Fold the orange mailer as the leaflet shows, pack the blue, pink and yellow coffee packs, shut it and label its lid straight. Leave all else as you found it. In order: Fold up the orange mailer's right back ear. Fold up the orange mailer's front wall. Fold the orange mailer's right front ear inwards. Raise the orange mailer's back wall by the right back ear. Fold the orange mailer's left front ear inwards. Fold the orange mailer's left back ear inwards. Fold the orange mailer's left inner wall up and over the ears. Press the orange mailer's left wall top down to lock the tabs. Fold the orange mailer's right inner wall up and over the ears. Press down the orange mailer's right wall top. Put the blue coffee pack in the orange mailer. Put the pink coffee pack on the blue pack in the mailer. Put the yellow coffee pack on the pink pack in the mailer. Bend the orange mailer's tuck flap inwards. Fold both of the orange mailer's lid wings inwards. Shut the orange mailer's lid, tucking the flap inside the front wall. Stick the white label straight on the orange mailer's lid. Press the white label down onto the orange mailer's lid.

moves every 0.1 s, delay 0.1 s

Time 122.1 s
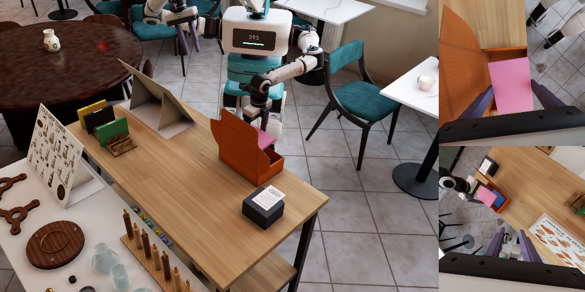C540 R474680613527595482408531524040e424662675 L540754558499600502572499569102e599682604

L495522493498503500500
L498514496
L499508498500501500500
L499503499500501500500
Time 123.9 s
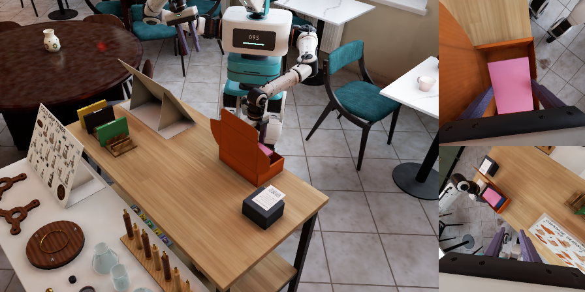C540 R474680613527595482408531524040e424662675 L538768556499600500575500566102e595691604

L500527500e495514501
L500526500
L500519500
L500511500500500501510
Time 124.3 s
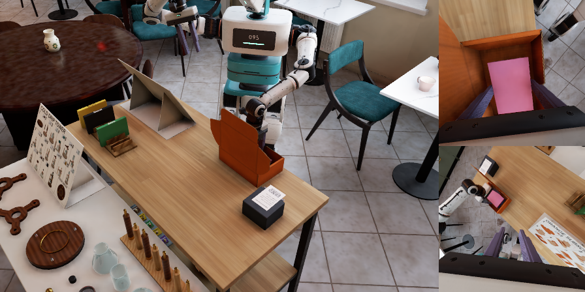C540 R474680613527595482408531524040e424662675 L538780556500600500575500566102e593697605

L500504500
hold
hold
hold
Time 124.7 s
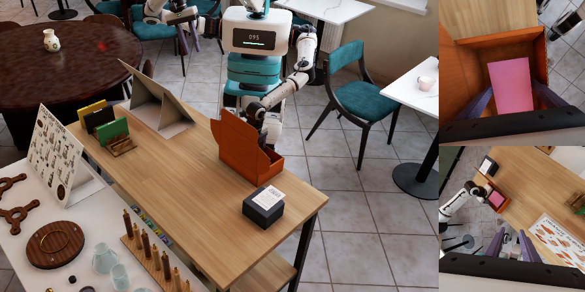C540 R474680613527595482408531524040e424662676 L538783556499600499576501566112e593699605

hold
R487519486501505502503 L500471500
R474539471502510505500 L501443501
R469547466503511506500 L507435506e518461496
